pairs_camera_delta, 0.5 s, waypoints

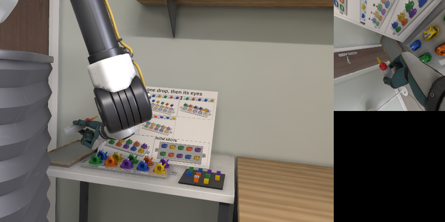R -301 55 1043, -93 -24 28, 6 65 75, 14, tips 15 26 124, 15 66 126, 7 45 62, -10 42 56, -22 42 51. Base. Camera 336, 6 -99 -13

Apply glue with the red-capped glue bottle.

position x=-23 y=+13 z=+21 rotation rx=+22.9 ry=-7.1 rz=-26.9 grip=-14 thumb thumb_x=+1 thumb_y=+11 thumb_z=-3 index index_x=+2 index_y=-10 index_z=-2 middle middle_x=+0 middle_y=+0 middle_z=+0 ring ring_x=-1 ring_y=+0 ring_z=+1 little little_x=+0 little_y=+0 little_z=+0 | base forward=+0 left=+0 turn_left=+0.0
